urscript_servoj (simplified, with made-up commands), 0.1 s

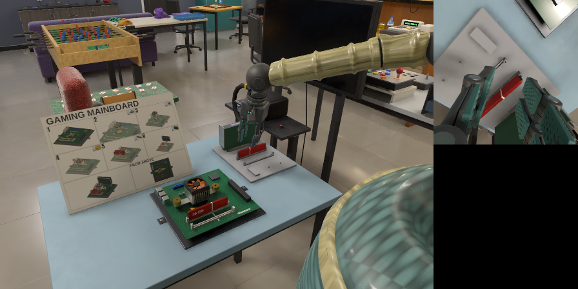R joints 122 49 52 101 -81 -66 107, 800 -306 128, 20 -2 -98, 86 49 17, 39. Torso joints 599. Base. Camera 15 281 651, 75 -44 -49, -51 -86 -1
servoj([2.1206, 0.8516, 0.9066, 1.7696, -1.4194, -1.1569, 1.8726])
rq_move(166)
set_torso([0.599])
set_base([0.000, 0.000, 0.0000])

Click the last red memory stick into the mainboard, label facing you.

servoj([2.0714, 0.8064, 0.9007, 1.6031, -1.2785, -1.2266, 2.0079])
set_base([0.000, 0.000, -0.0005])
